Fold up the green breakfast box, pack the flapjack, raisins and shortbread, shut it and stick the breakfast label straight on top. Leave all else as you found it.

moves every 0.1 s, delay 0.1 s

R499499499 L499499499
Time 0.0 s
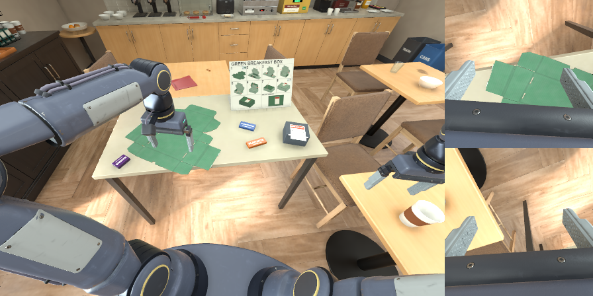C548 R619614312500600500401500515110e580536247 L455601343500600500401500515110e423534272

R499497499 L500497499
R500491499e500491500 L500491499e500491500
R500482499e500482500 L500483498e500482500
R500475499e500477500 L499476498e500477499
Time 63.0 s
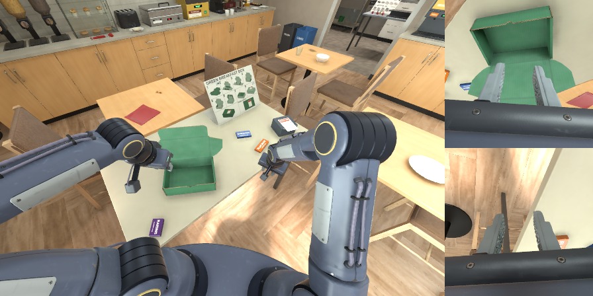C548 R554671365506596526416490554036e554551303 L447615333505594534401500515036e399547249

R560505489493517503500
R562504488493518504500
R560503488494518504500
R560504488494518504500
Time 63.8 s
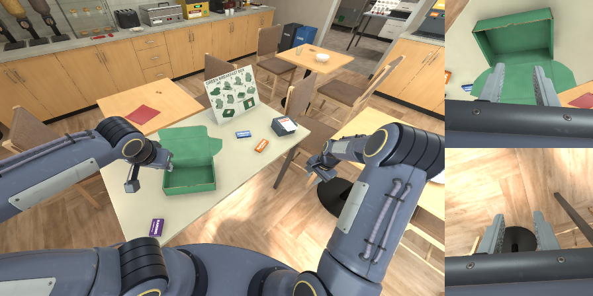C548 R605675356501600504456497590036e582560303 L447614332505594534401500515036e399547249

R513500497
hold
hold
hold
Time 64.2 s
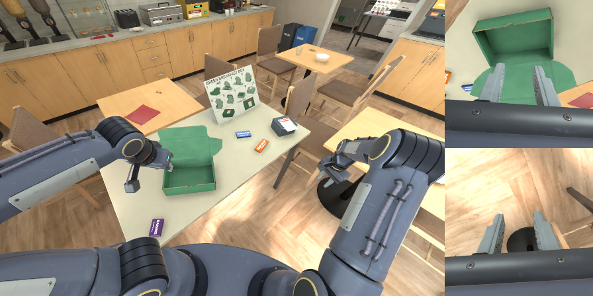C548 R614676354499600500464500593036e586564304 L447614332505594534401500515036e399547249

hold
R499499500
L499500499
R499499500
hold
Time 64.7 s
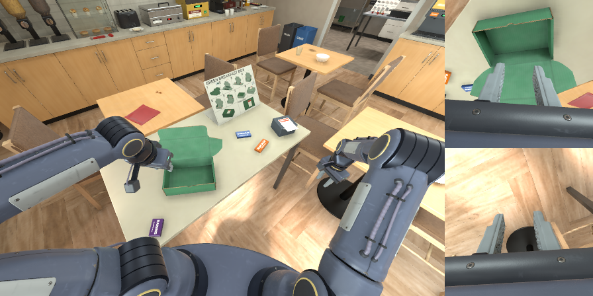C548 R614675355500600500464500593036e586564304 L447614332505594534401500515036e399547249

hold
hold
B501499503
B504496513
B508492527
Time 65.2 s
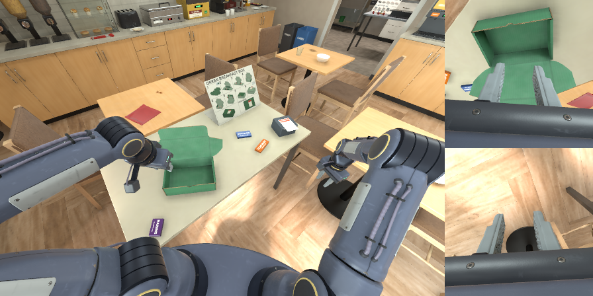C548 R614675355500600500464500593036e586564304 L447615332505594534401500515036e399547250

B513488541
B517485552
B521483563
B523481570
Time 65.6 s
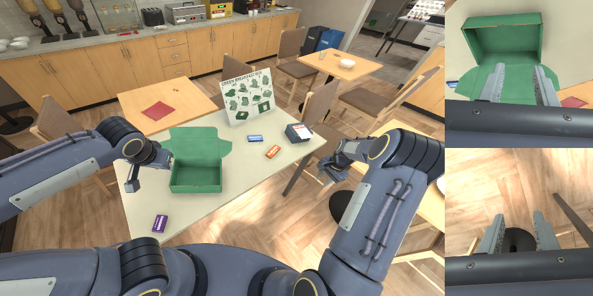C548 R614675355500600500464500593036e586564301 L447615332505594534401500515036e398547251

B524480575
B525479577
B524480573
B522482568
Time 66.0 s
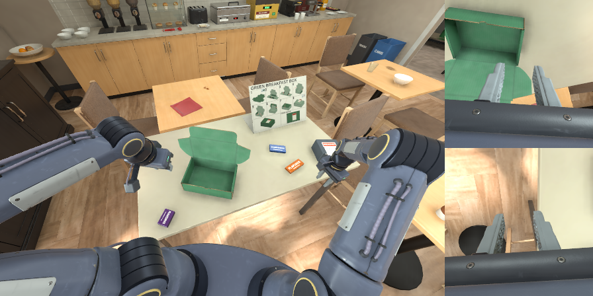C548 R613675355500600500464500593036e586564301 L447615332505594534401500515036e398547251

B519484562
R499499499 B516486550
B512489538
B508493525
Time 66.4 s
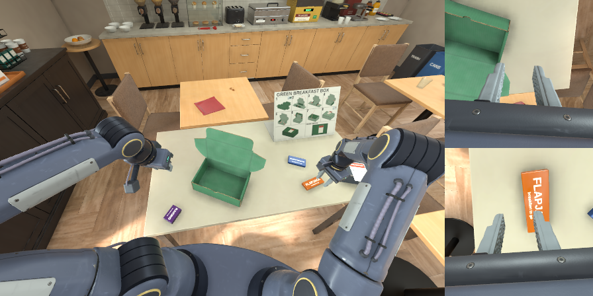C548 R613675355500600500464500593036e586564302 L447615332505594534401500515036e398547250

B503497511
hold
hold
hold
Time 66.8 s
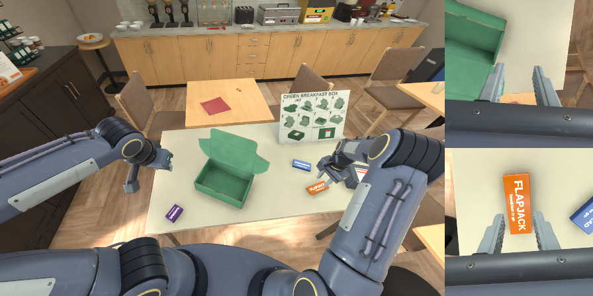C548 R613675355500600500464500593036e586564304 L447615332505594534401500515036e399547249

hold
R501506500500500500520
R502513500
R503517500
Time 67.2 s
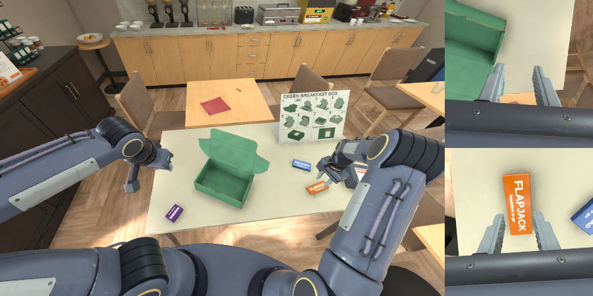C548 R614677355500600500464500593036e586565304 L447615332505594534401500515036e399547249

R503517500
R503516500
R503516500
R502515501
